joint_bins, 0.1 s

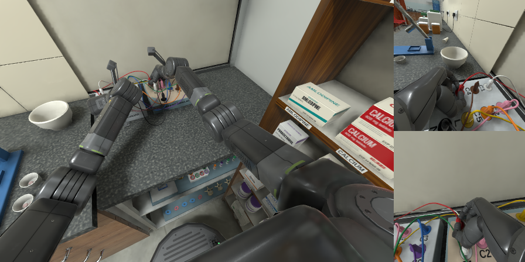R joints 70 0 -16 33 33 -46 37, 779 -65 56, 23 66 -72, 95 -31 1, 2, tips 20 34 107, 18 57 109, 7 45 63, -10 43 56, -22 42 51. L joints 60 -1 -43 63 -22 -103 132, 674 144 50, 67 9 -73, 9 -100 -4, 1, tips 20 -35 106, 19 -57 108, 7 -45 63, -10 -43 56, -22 -42 51. Torso joints 285. Base. Camera 88 -30 471, 59 -25 -77, -37 -93 2

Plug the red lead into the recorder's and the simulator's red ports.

128 128 128 128 128 128 128 0 128 128 128 128 128 128 128 128 128 128 128 128 128 128 128 128 128 128 128 128 128 128 1 128 128 128 128 128 128 128 128 128 128 128 128 128 128 128 128 128 128 128
